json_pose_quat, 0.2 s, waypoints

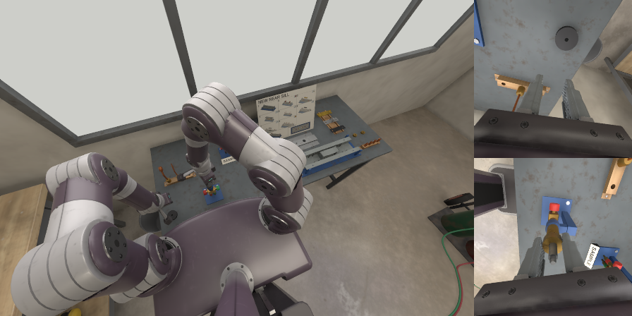R 320 0 1024, 0 0 -100, 96 29 0, 31. L 324 225 935, 29 4 -96, -13 99 0, 34. Base. Camera 5 -23 1726, 47 -18 -86, -36 -93 0
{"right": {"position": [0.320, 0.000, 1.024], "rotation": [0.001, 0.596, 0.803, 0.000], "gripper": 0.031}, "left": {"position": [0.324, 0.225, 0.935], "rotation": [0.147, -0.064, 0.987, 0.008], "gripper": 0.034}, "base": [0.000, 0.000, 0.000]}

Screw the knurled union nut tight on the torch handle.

{"right": {"position": [0.319, 0.000, 1.024], "rotation": [0.000, 0.763, 0.646, -0.001], "gripper": 0.021}}
